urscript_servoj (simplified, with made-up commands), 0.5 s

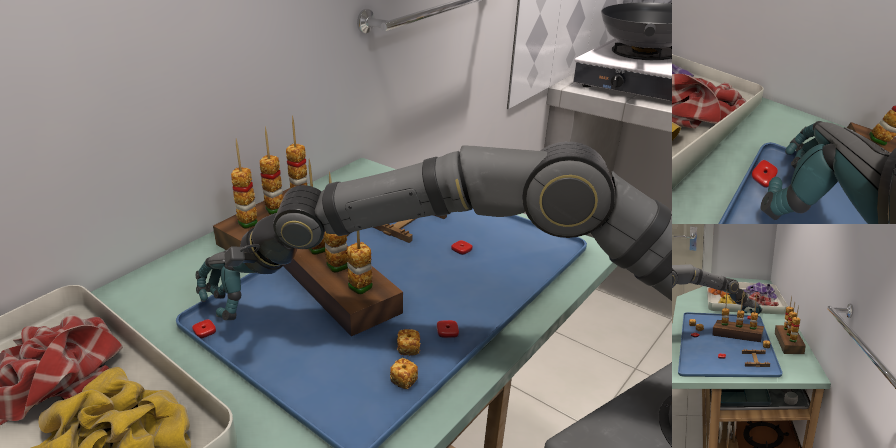R joints -34 51 13 58 -19 26 53, 552 459 35, -6 47 -88, 99 14 0, 22, tips 13 16 90, 13 64 91, 5 37 62. Torso joints 384. Base. Camera -141 634 578, 75 -42 -51, -51 -86 -5
servoj([-0.5918, 0.8957, 0.2214, 1.0199, -0.3290, 0.4551, 0.9288])
rq_move(185)
set_thumb([0.013, 0.016, 0.090])
set_index([0.013, 0.064, 0.091])
set_middle([0.005, 0.037, 0.062])
set_torso([0.384])
set_base([0.000, 0.000, 0.0000])

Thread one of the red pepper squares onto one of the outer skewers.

servoj([-0.6598, 0.9924, 0.1686, 0.9355, -0.3489, 0.4448, 0.9869])
rq_move(186)
set_thumb([0.013, 0.015, 0.090])
set_base([0.000, 0.000, -0.0001])
